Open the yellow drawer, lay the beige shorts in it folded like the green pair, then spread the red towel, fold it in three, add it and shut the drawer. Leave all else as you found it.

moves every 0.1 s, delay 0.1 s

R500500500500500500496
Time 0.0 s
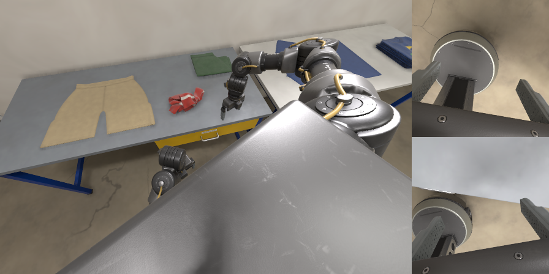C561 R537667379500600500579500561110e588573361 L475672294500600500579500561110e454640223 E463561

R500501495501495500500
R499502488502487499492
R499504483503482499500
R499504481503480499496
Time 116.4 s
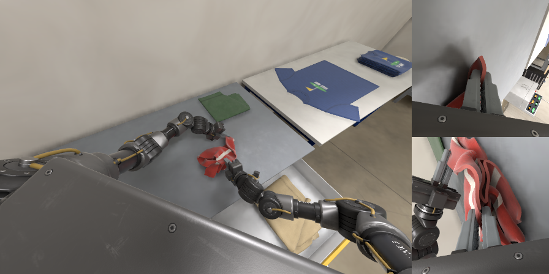C555 R527670335466547581518588456007e611619263 L535677378578561514560421511003e444623320 E520554

hold
hold
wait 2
R500498499e501496502 L500498500
R500492499e501490502 L500492500e499492500
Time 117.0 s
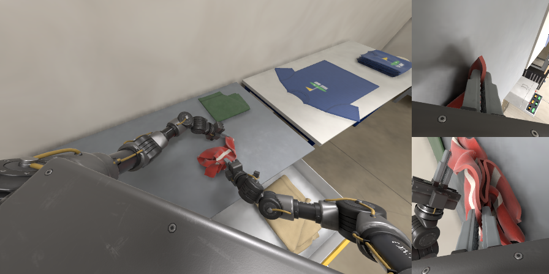C555 R527670335467547581518588456007e611619263 L535677378578561514560421511003e443623320 E520554

R500484500e501483501 L500484500e499484500
R500477500e501479500 L500476499e498480500
R500473500e502477500 L500473499e498479500
R500475500e502478500 L499476500e499479500
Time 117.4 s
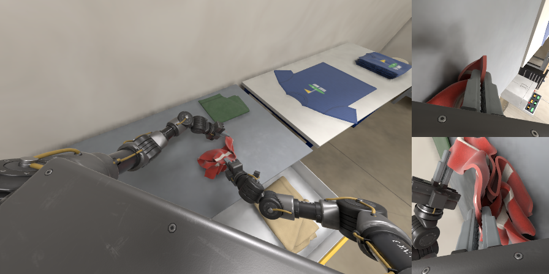C555 R527669335466547581518588456007e611619263 L535675377578561514560421511003e443624320 E520554

R500478500e501479500 L500478500e500479500
R501480500e500479499 L500480500e500479500
R500479500e500479499 L500479500e500479500
R500480500e500479500 L500480500e500479500
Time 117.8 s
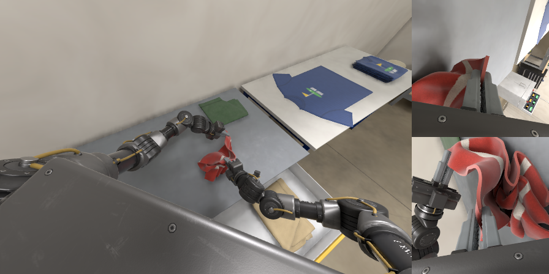C555 R527668335467547581518588456007e612619263 L535675377578561514560421511003e443624320 E520554

R500481500e499479500 L500480500e500479500
R500486500e498481499 L500486500e502480499
Re498489499 L500493500e502488499
R500498499 Le500496499
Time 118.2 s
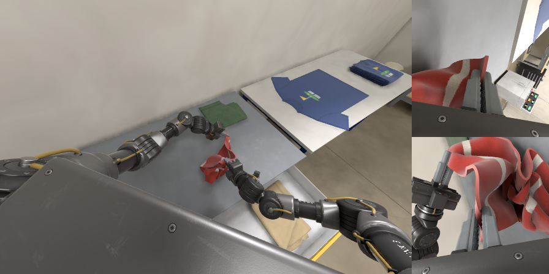C555 R527670335467547581518588456007e611619263 L535676378578561514560421511003e443623320 E520554

hold
hold
hold
hold
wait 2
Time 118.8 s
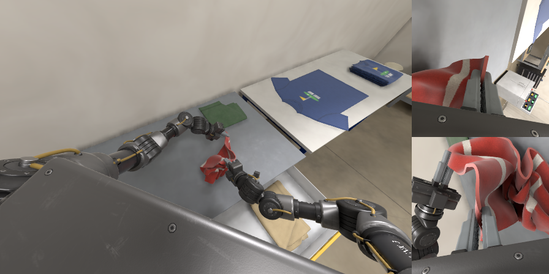C555 R527670335467547581518588456007e611619263 L535677377578561514560421511003e443623320 E520554

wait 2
R503498501501496494500 L499497499500497501500
R506497502501493487500 L498495498500494501500
R508496503501492484500 L498494498500492501500
R508496503500492484500e508481515 L498494499500492500500
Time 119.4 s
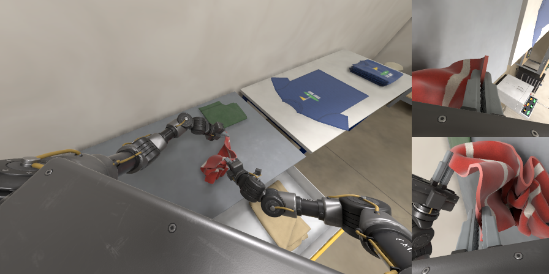C555 R529669335467550580531586459007e613616265 L534675377576562518561422514003e442624318 E520554

R509496504500491484500e508479516 L498494498499493501500
R509496504500491484500e507480515 L498494498499493501500
R509497503500492484500e506482513 L498494498499492501500
R508496503500492484500e505483513 L498494498500492500500
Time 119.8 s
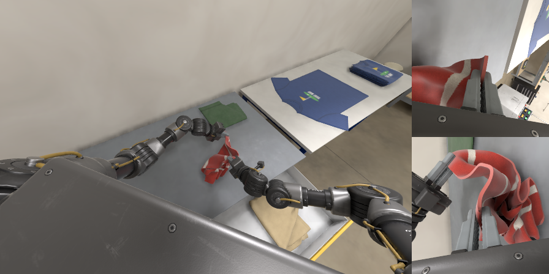C555 R532668337470557576554576465007e616609270 L533673376573564525560423521003e440627314 E520554

R508496503501491484500e504482513 L498494498500493501500
R509496503501491484500 L498494498500493501500
R509497503500492483500 L498494499500493501500
R509497503500492484500 L498495498499492501500
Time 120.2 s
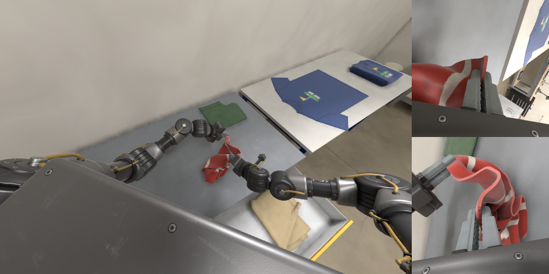C555 R536667338475562574574562474007e618602276 L532671376569564533558424528003e438630310 E520554

R509496504500492484500 L498494498499492501500
R510497503500492484500e500483513 L497495498500493501500
R510496503500492484500 L498495499500493500500
R510497504500491483500 L498495498500492500500
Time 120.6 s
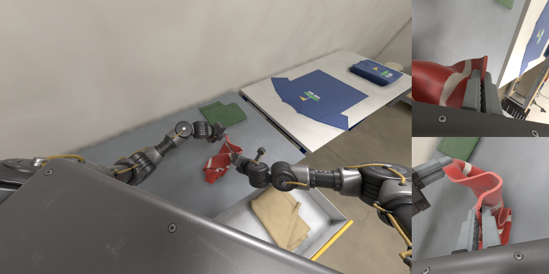C555 R540665340481567572589543484007e617595280 L531668375564566539556424534003e438632307 E520554

R510497504500492484500 L498495498500492501500
R510497504500492484500 L498495498500493501500
R510496503501492484500e495487510 L498495498499493501500
R510497504500492484500e494487511 L498496498499493501500
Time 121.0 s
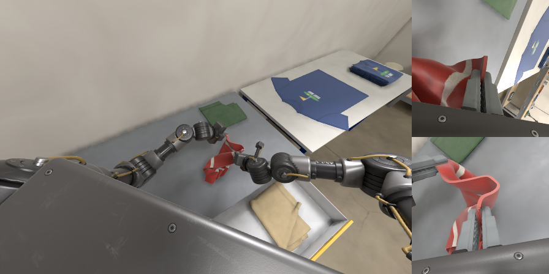C555 R544664341488570570598521495007e617590284 L530666374559566546553425540003e438634303 E520554

R510498504499491485500 L498496498499493501500
R510498504499491486500 L498496498500493500500
R511497504498491486500 L499496497500493500500
R511498503498491487500 L499497497500494501500
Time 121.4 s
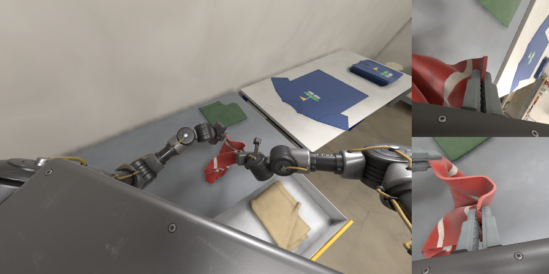C555 R548663343495572569600500508007e615585288 L530665374554567551549426546003e439636300 E520554

R511498504498491487500 L499497497499494501500
R512499504498491486500e495486509 L499497498499494500500
R512498504498491486500e495486509 L499497497500494500500
R512498504498491487500e495486508 L498497497500494500500
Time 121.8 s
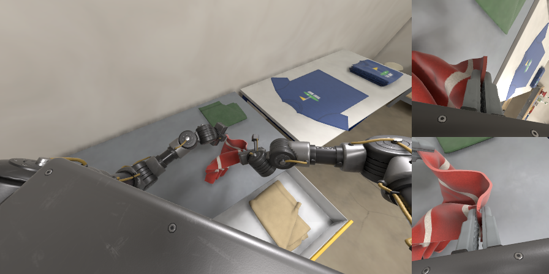C555 R553662345500574567596481521007e614581291 L529664373549568554545427551003e440637299 E520554

R512499504498491487500 L498497497500494501500
R512498505498490486500 L499497497500494500500
R512499504498490486500 L499498497499493500500
R511499504498491488500 L499498497499494500500
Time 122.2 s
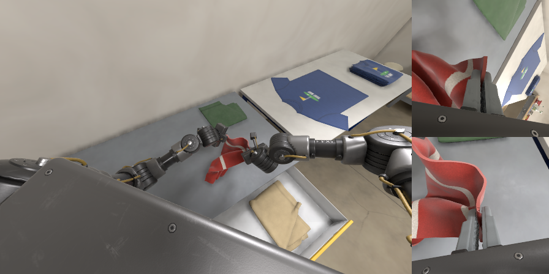C555 R558661347505576565587464535007e612575294 L529663371544568558541427555003e440637298 E520554

R507499503499495492500 L499498498500496500500
hold
hold
hold
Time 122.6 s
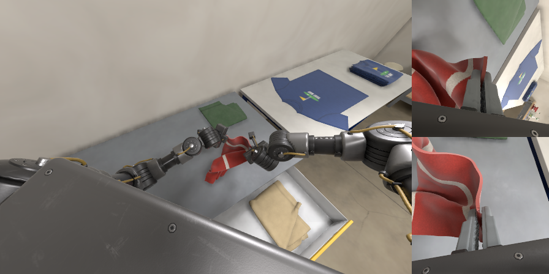C555 R560661348508576565580457541007e611573295 L528662371541569560538427557003e440637298 E520554

R505499501499496495500 L500498499499498500500
R510499503499493490500e495489506 L500497498499495501500
R512498505498491487500 L500497497500494501500
R511498505498491487500 L498498498500494501500
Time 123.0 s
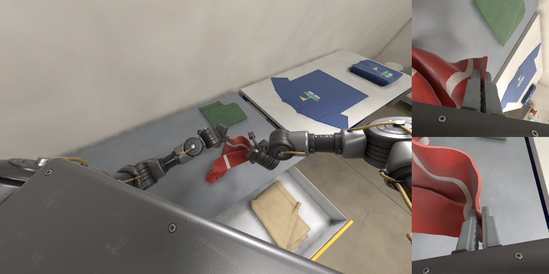C555 R563661348511575565573450546007e610571296 L528661370538569561536428559003e440637298 E520554

R511497504498491486500 L497497498499494500500
R510497504498491486500 L498496498499494500500
R509496504498490487500 L499496497500494500500
R509496504498490487500e497494503 L499496498500493501500
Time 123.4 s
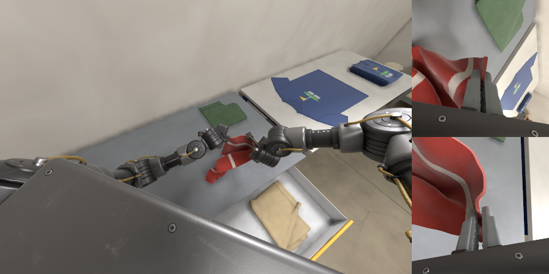C555 R567660350516575564555439557007e607567298 L528660369533570564532428562003e440635302 E520554

R510496503498491487500e499500500 L500495499499493501500
R509496504499491487500 L500495499499494501500
R508496504499491487500 L499494499499494500500
R506494503499491487500e495498502 L499492500500494500500
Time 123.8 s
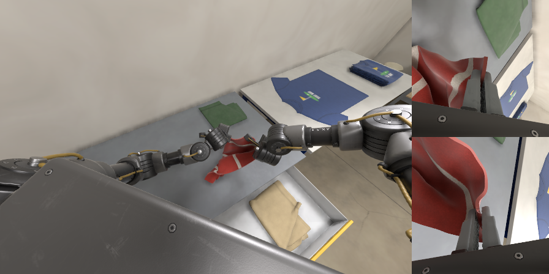C555 R571658352521573566535432564007e606565299 L527658369526571566527429565003e441632308 E520554

R504490503502495490500e501503500 L499489501503496499500
R504486504506498494500e504503498 L500485503506499498500
R504480505508500497500 L501479504507500497500
R503474505508500497500 L502474505508500497500
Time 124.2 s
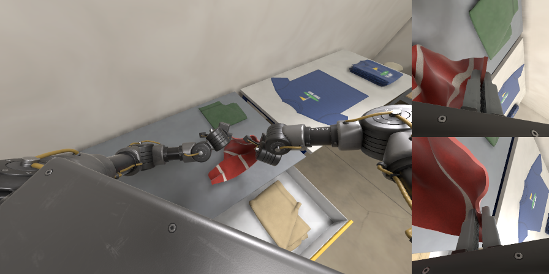C555 R573654354525567570522425563007e605565299 L527653369525566571522425562003e440626316 E520554

R503469505508500497500 L502469506508500497500
R502466506508500497500 L501466507508500497500
R502465506508500497500e496487504 L502465506508500497500
R502464506508500497500e491484505 L502464507508500497500
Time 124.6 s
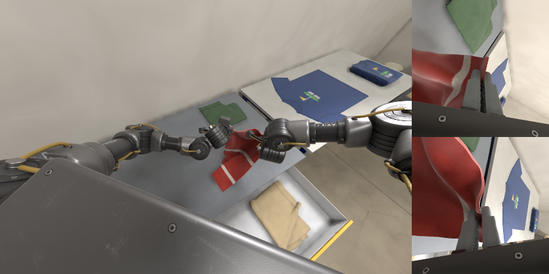C555 R574641356527558577519418554007e607563299 L528640372527557578519418553003e440614328 E520554

R502464507509501497500e488485508 L502465507508500497500
R501467506508501497500e483481509 L502468506507500497500
R501470506506500498500e483473508 L501470506506499498500
R502473505504500498500e484470506 L501473505503499499500
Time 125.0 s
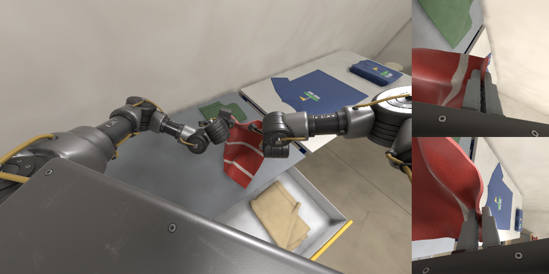C555 R574627358529547583516412545007e602556302 L528627375530547583515411544003e443595342 E520554

R503475504e487469504 L502474505502500500500e499486508
R502473505502501499500e487467502 L502473505502500499500e496488505
R503475504502501499500e487468501 L501475504502500499500
R502475505502500499500e488466499 L501474505502500499500
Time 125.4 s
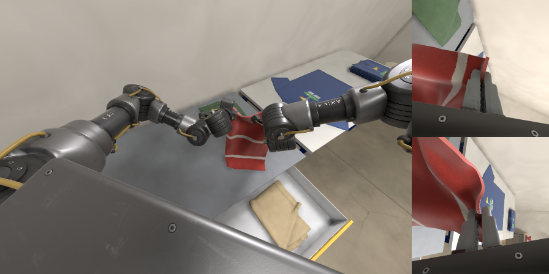C555 R575616360530544585515410541007e597542303 L529615377530544585514410541003e444586346 E520554

R502475505502500499500e488467498 L501475505503500499500
R502475504502500499500e487468497 L502475505503500499500
R502476504502500499500e488470496 L502476505503500499500
R502476504502500499500e495474494 L501477505
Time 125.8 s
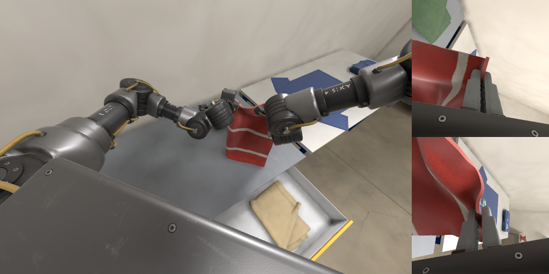C555 R576606362531541586514409539007e592528303 L530605379530541586513409538003e444581348 E520554

R502476504502500499500e499481494 L501476505503500499500
R502478504502500499500e502485494 L501479504
R502486503 L502485504
L501495501
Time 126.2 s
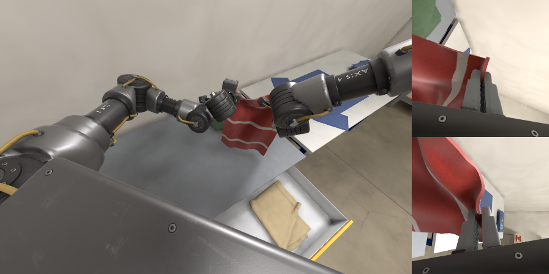C555 R577596364531538587512408536007e591519300 L530596381531538587512407536003e444578349 E520554

R500499500 L500499500501500500500
hold
hold
hold
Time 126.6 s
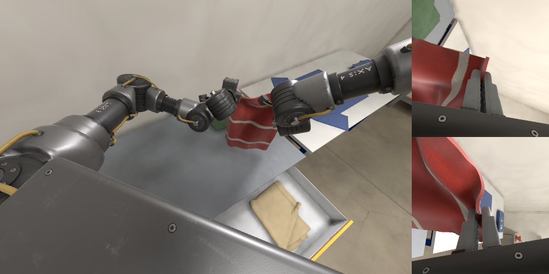C555 R577596364531538587512408536007e591519300 L530596381531537588513407535003e444578349 E520554

hold
hold
hold
hold
